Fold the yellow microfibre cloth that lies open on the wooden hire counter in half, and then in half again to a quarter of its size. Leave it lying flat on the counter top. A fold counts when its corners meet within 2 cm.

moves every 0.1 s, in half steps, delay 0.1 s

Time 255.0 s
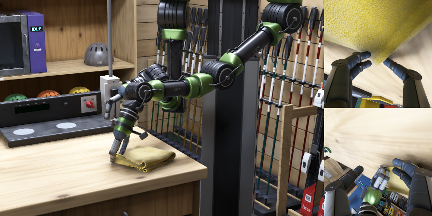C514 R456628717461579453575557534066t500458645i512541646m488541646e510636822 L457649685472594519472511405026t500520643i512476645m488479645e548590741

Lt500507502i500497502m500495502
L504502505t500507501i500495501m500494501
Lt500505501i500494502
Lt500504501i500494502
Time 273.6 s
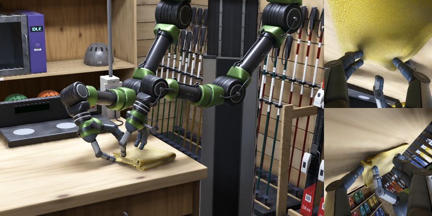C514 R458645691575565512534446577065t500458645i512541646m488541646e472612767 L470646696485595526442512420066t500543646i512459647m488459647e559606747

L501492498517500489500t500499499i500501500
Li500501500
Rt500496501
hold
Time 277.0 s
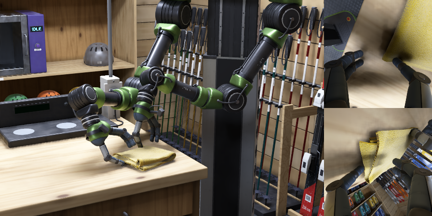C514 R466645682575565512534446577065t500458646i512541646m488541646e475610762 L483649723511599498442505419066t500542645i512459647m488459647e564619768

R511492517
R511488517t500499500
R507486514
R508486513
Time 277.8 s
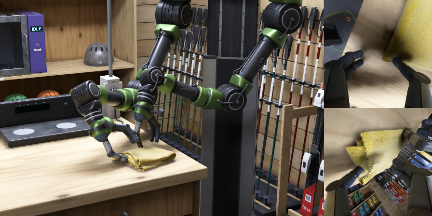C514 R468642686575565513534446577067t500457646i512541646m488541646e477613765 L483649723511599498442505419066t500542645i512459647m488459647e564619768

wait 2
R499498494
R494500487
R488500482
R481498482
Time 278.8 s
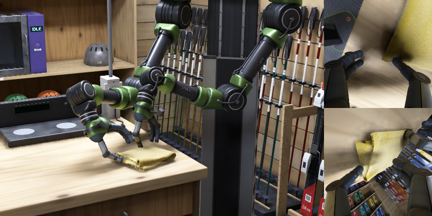C514 R464642684575565513534446577067t500457646i512541646m488541646e474609762 L483649723511599498442505419066t500542645i512459647m488459647e564619768

R447496573
R456502576
R472504563
R486506546
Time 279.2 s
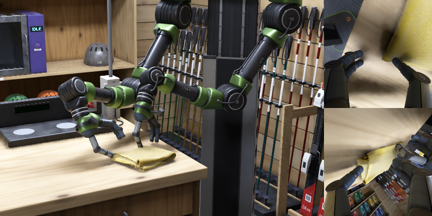C514 R455641694575565513534446577067t500457646i512541646m488541646e471612768 L483649723511599498442505419066t500542645i512459647m488459647e564619768

R497502527
hold
hold
Lt500500501
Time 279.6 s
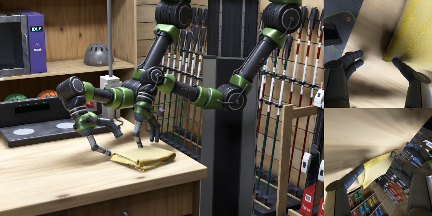C514 R453642699575565513534446577067t500457646i512541646m488541646e471615771 L483649723511599498442505419066t500542645i512459647m488459647e564619768

R502498501
hold
R506498499
R512500493 L503504502
R518500491 Lt500501500
R521500490
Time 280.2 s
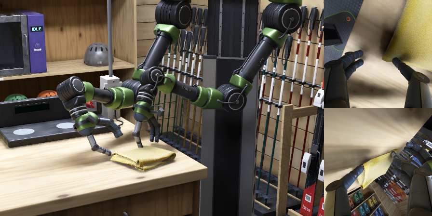C514 R454642699575565513534446577067t500457646i512541646m488541646e471614771 L483648723511599498442505419066t500542646i512459647m488459647e564619768

R523498491
R522498493
R522498496
R523498498 Lt500500499
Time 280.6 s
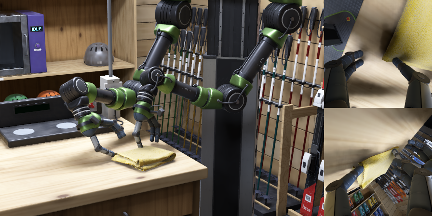C514 R457642697575565513534446577067t500457646i512541646m488541646e472615771 L483648723511599498442504419066t500542646i512459647m488459647e564619768

R522498500
R519498503
R517498504
hold
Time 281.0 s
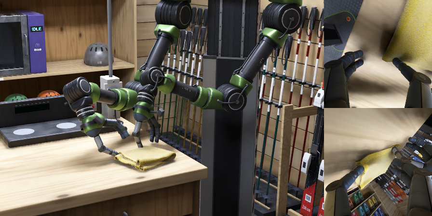C514 R460642697575565513534446577067t500457646i512541646m488541646e474616771 L483649723511599498442505419066t500542645i512459647m488459647e564619768

Lt500500501
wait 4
R503498499
hold
hold
R503504502
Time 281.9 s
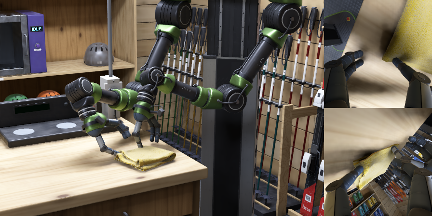C514 R461642697575565513534446577067t500457646i512541646m488541646e475616771 L483649723511599498442505419066t500542645i512459647m488459647e564619768

R503508502
R503510502
R502508501 L503498502
Rt500501499 L507478500506500502500
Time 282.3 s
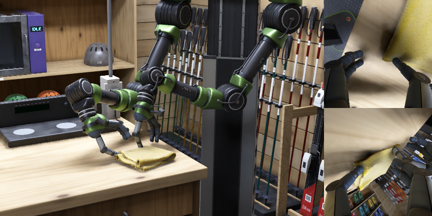C514 R461643697575565513534446577066t500457646i512541646m488541646e475617772 L483649723511599498442505419066t500542645i512459647m488459647e564619768

L511458495516498506500
L516452477537494517500
L519458457554492527500
L510474442556492528500
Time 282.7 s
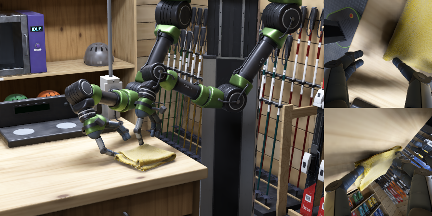C514 R461644697575565513534446577065t500459645i512541646m488541646e475617772 L484643721506599509443511419066t500542646i512459647m488459647e564618766

Rt500499501 L500490440545494523500
L491510453527496513500
L491522474
L495522489
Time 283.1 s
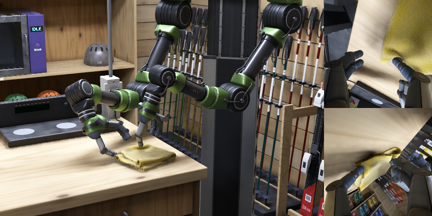C514 R461644697575565513534446577065t500459646i512541646m488541646e475617772 L483642713495594532443524421066t500542646i512459647m488459647e564614755

Rt500498500 L502512501
R503500502 L507504504
L509502508
L511502509
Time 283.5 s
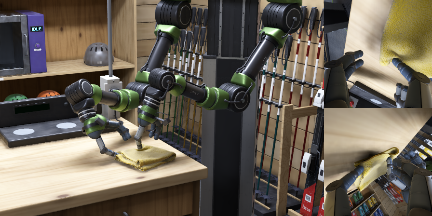C514 R461644697575565513534446577066t500458646i512541646m488541646e475617772 L483644713494594533443524421066t500542646i512459647m488459647e565614754

L511500512
L511500512
L511500512
L511500509
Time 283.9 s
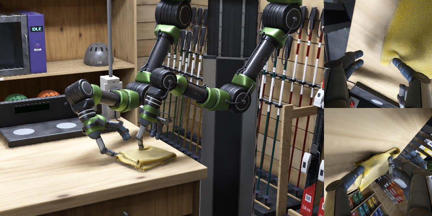C514 R461644697575565513534446577066t500458646i512541646m488541646e475617772 L484644714494594533443524421066t500542646i512459647m488459647e566615755

L509500508
L507500507
hold
Lt500499499
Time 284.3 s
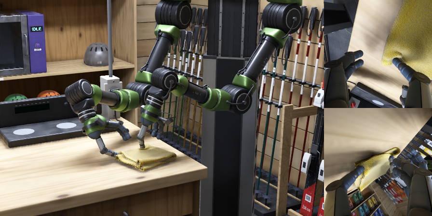C514 R461644697575565513534446577066t500458646i512541646m488541646e475617772 L485645715494594533443524421066t500543646i512459647m488459647e567616756

hold
Rt500498500
hold
L502490504498500499500
L499476509491502496500t500500501
L493474522475504488500
L486488539453508476500
